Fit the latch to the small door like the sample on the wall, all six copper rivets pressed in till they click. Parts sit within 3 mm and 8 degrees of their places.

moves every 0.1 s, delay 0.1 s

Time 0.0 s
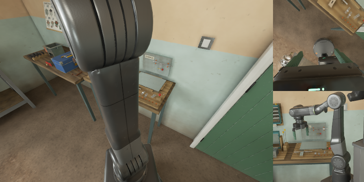C543 R459593374500600500599500512110e492509291

hold
B504497500
B515489500
B527479500
R503501504 B533474500
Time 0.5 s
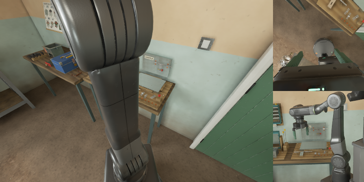C542 R459592374500600500599500513110e492508291

B531476500
B521484500
hold
hold
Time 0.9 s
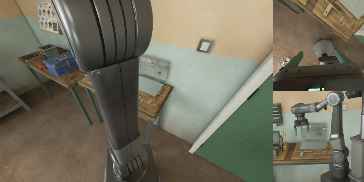C543 R458593373500600499599500513110e491509290

hold
hold
hold
hold
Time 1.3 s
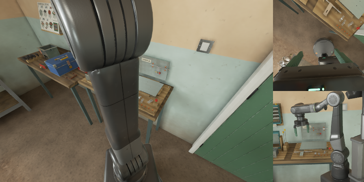C543 R459593374500600500599500513110e492509291

hold
hold
R504503501500501500460
R509508504500504500460
R520517509500508500460
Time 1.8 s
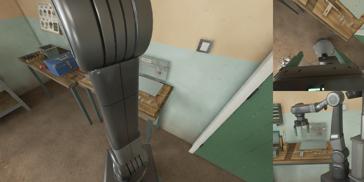C543 R459593374500600500599500512110e492509292

R530525513500512500500
R537529516500515500460
R539530517500517500460
R540530517501517500460
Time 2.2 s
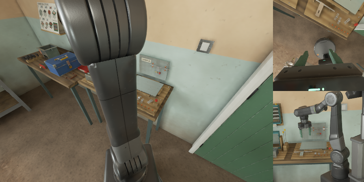C543 R470603379500600499600500496070e491509296

R540530517501516499460
R540529517500516499475
R540530517500517500500
R540530517501517500500
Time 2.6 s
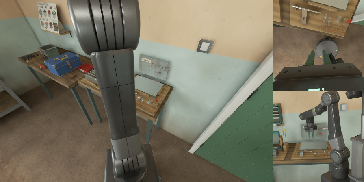C543 R490618387500600499595500468026e491511310

R540530517501516499500
R539529517500516499500
R539529518500517499500
R539530517501517499500
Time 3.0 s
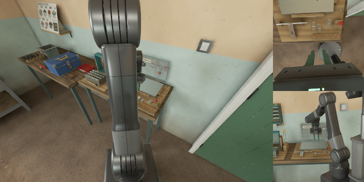C543 R507631395500600499584500446026e494516325

R539530516501516500500
R539529517501516500500
R538529516500516499500
R531530513500513499500
